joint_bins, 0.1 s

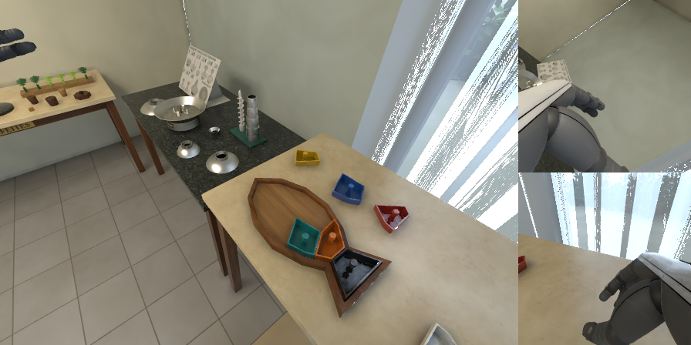R joints -50 57 34 105 80 -22 35, 361 -506 105, 38 50 -78, 80 -61 0, 21, tips 15 22 124, 15 72 126, 6 43 74. L joints -1 43 62 131 94 -61 88, 365 400 529, 54 -83 17, -84 -53 9, 96, tips 15 12 123, 21 -106 124, 4 -106 125. Torso joints 388. Base. Camera 124 17 610, 71 15 -69, 20 -98 0

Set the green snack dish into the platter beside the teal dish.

129 124 132 122 119 127 139 57 128 128 128 128 128 128 128 128 128 128 128 128 128 128 128 128 255 128 128 128 128 128 128 128 128 128 128 128 128 128
